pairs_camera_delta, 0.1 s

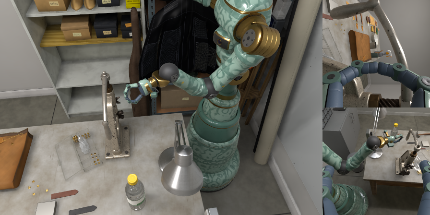R -39 -469 757, 17 97 -17, -97 13 -18, 83, tips 0 -50 96, 0 49 97. L -117 -27 744, -83 52 -19, -30 -71 -63, 0, tips 0 5 84, 0 -2 85. Camera 832, 1 -65 -76

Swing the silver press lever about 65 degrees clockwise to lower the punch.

R: position x=-1 y=+0 z=+0 rotation rx=+0.1 ry=+0.0 rz=+0.0 | L: position x=-21 y=+7 z=-20 rotation rx=+1.8 ry=-2.2 rz=+1.3 thumb thumb_x=+0 thumb_y=-2 thumb_z=-1 index index_x=+0 index_y=+5 index_z=-3
